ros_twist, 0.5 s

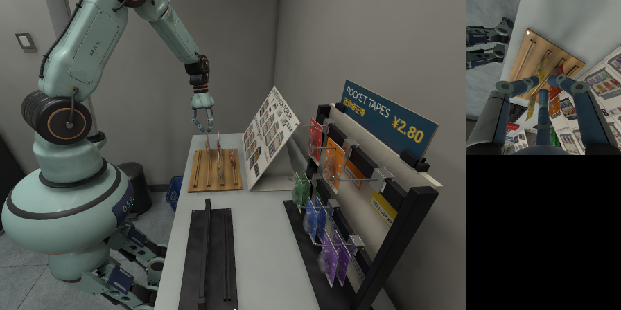R 327 318 126, 8 -20 -98, 100 -1 8, 17, tips 0 -17 147, 14 8 147, -14 8 147. Base. Camera 400 -563 530, 3 85 -53, 100 -5 -2

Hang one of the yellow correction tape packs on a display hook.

twist: {linear: {x: 0.004, y: -0.007, z: -0.031}, angular: {x: 0.00, y: 0.00, z: 0.00}}
gripper: {position: 0.018}
thumb: {thumb_x: 0.000, thumb_y: 0.000, thumb_z: 0.000}
index: {index_x: 0.000, index_y: 0.000, index_z: 0.000}
middle: {middle_x: 0.000, middle_y: 0.000, middle_z: 0.000}
cmd_vel: {linear: {x: 0.000, y: 0.000}, angular: {z: 0.000}}
